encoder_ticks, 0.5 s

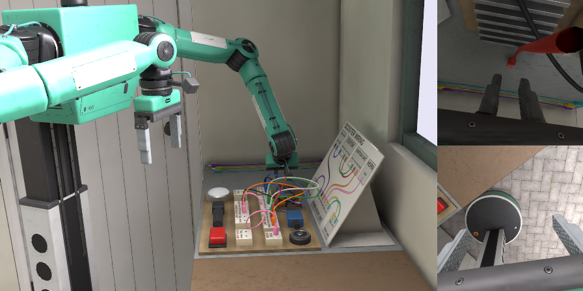R joints 77 57 -73 127 -92 99 -112, 456 -243 376, 0 0 -100, 1 -100 0, 110. L joints 69 56 -120 87 58 -81 -17, 441 553 50, -25 61 -75, -92 -40 -1, 24. Torso joints 879. Base. Camera 1026 -1109 671, -43 86 -27, 90 43 -5
2920,2699,1218,3489,997,3174,770,110,2833,2688,685,3042,2711,1124,1854,24,879,0,0,2048

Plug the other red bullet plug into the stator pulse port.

2920,2699,1218,3489,997,3174,770,110,2825,2686,686,3033,2709,1132,1852,24,879,0,0,2048
